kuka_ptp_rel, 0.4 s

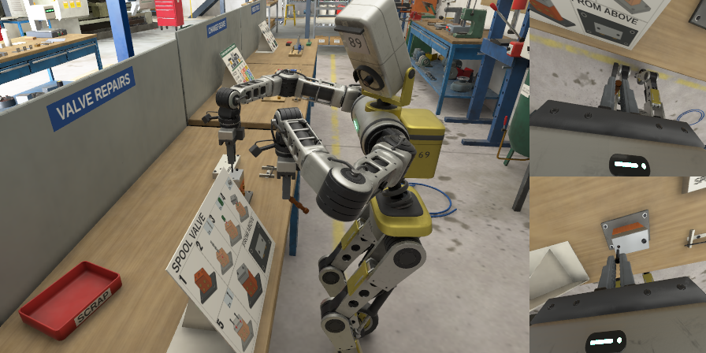R joints 101 10 -94 69 -79 92 -116, 505 -16 197, 0 0 -100, -8 -100 0, 9. L joints 106 63 -87 132 107 -98 70, 313 217 216, 0 0 -100, 0 -100 0, 11. Torso joints 404. Base. Camera 287 1079 742, 9 -87 -48, -100 -9 -1

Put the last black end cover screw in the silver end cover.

R: PTP_REL {A1 -3.12, A2 0.80, A3 -1.07, A4 1.23, A5 -1.40, A6 -2.73, A7 -0.33}
R: GRIP(0.0)
L: GRIP(0.0)
